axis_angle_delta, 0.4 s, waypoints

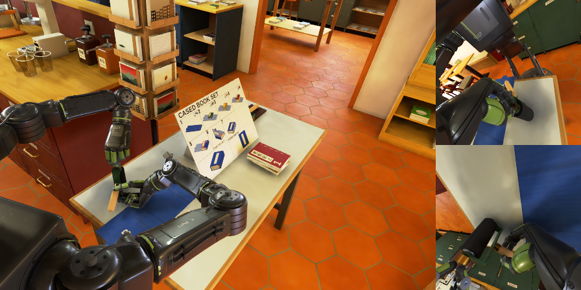R 426 20 50, -38 92 -1, 1 0 -100, 14, tips 15 30 124, 24 59 125, 6 60 124, -10 43 56, -22 41 51. L 492 53 123, -6 -1 -100, 97 25 -6, 1, tips 16 -38 123, 24 -56 124, 6 -53 123, -10 -42 57, -22 -41 52. Base. Camera -120 -442 778, 77 18 -61, 28 -96 7

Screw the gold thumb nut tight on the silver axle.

right position: 0.0 0.0 -0.2; rotation: 0.93 0.35 0.08 0.2; gripper: 0.0; thumb: 0.2 3.0 -1.3; index: -0.3 -1.5 -0.6; middle: -0.1 -1.2 -0.7; ring: 0.0 0.0 0.0; little: 0.1 -0.1 0.1
left position: -0.1 0.0 1.1; rotation: 0.69 0.70 -0.16 0.1; gripper: 0.0; thumb: 0.0 -0.4 -0.1; index: -0.1 0.3 0.0; middle: 0.0 0.1 0.0; ring: -0.1 -0.1 -0.1; little: 0.0 0.0 -0.1
base: 0.0 0.0 0.0
